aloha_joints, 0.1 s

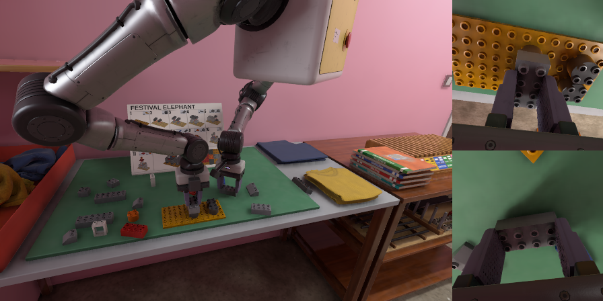R joints 43 19 -116 109 32 -75 7, 191 -33 43, 0 0 -100, 97 23 0, 57. L joints 52 35 -121 120 32 -69 68, 216 139 69, 0 0 -100, -62 -78 0, 25. Torso joints 520. Base. Camera -194 586 486, 51 -77 -38, -83 -56 4
[0.900, 0.604, -2.113, 2.086, 0.552, -1.200, 1.186, 0.27, 0.756, 0.330, -2.023, 1.910, 0.560, -1.313, 0.113, 0.60, 0.520, 0.000, 0.000, 0.000]

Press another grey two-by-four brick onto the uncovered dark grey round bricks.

[0.898, 0.603, -2.113, 2.083, 0.551, -1.199, 1.186, 0.43, 0.756, 0.331, -2.023, 1.911, 0.560, -1.313, 0.114, 0.50, 0.520, 0.000, 0.000, 0.000]
